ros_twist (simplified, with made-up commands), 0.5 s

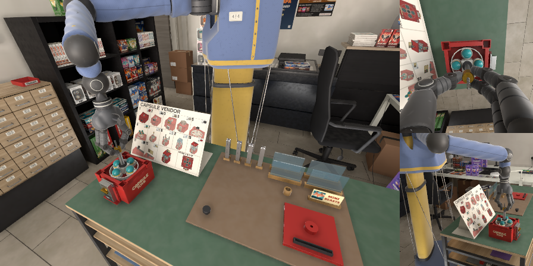R 674 -564 211, 1 0 -100, 84 -54 1, 13, tips 0 -18 176, 15 18 177, -15 16 177. Base. Camera 1244 -208 650, -84 -4 -55, -3 100 -2

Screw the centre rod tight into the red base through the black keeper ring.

twist: {linear: {x: -0.001, y: -0.001, z: -0.001}, angular: {x: 0.00, y: 0.00, z: 0.31}}
gripper: {position: 0.020}
thumb: {thumb_x: 0.000, thumb_y: -0.047, thumb_z: 0.017}
index: {index_x: 0.000, index_y: 0.039, index_z: 0.013}
middle: {middle_x: 0.000, middle_y: 0.033, middle_z: 0.011}
cmd_vel: {linear: {x: 0.000, y: 0.000}, angular: {z: 0.000}}
